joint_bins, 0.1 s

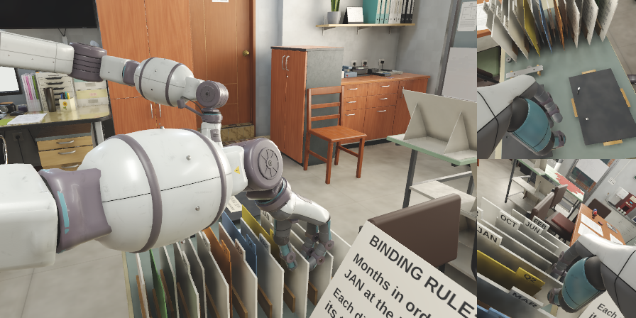R joints 79 22 -82 67 53 -50 32, 878 -21 929, 0 -1 -100, 94 34 0, 12, tips 22 42 153, 33 74 154, 9 75 155. L joints 77 58 -80 79 93 -78 -32, 637 441 931, -43 29 -86, -47 73 49, 18, tips 21 -39 153, 30 -77 154, 6 -77 155. Torso joints 559. Base. Camera 751 -590 1351, 2 94 -34, 100 -2 -2

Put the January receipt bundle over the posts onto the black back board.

128 128 128 128 128 128 128 7 128 128 128 128 128 128 128 128 128 128 128 128 128 128 128 128 38 128 128 128 128 128 128 128 128 128 128 128 128 128
